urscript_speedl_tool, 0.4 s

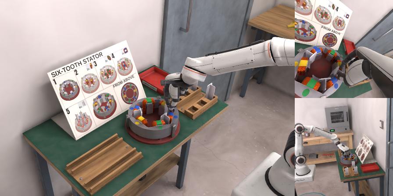R 144 864 1080, 0 100 -1, -24 1 97, 1, tips 33 49 175, 32 87 176, 8 57 91, -14 53 84, -30 54 77. Base. Camera 961, 3 61 79, 100 -4 0

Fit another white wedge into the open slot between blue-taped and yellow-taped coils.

speedl(in_tool([0.000, 0.000, 0.000, 0.00, 0.00, 0.00]), a=5)
rq_move(255)
set_thumb([0.004, -0.013, 0.004])
set_index([-0.011, -0.023, -0.001])
set_middle([0.000, 0.000, 0.000])
set_ring([0.000, 0.000, 0.000])
set_little([0.000, 0.000, 0.000])
set_base([0.000, 0.000, 0.000])
